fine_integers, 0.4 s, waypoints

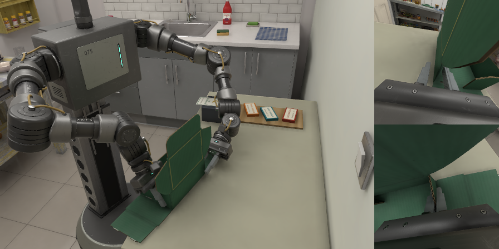R 598 -204 21, 50 4 -87, 7 -100 0, 2. L 614 -17 38, 6 -94 -35, -100 -6 1, 30. Base. Camera 1109 -656 734, -55 64 -53, 77 63 -5
59751,-20389,2132,-30112,-1084,-8031,236,61432,-1700,3849,15230,-14205,10495,3022,0,0,0

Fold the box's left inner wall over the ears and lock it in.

59946,-20342,1195,-29970,-1203,-8582,18,61282,284,3853,15383,-14302,10340,3013,5,0,-3
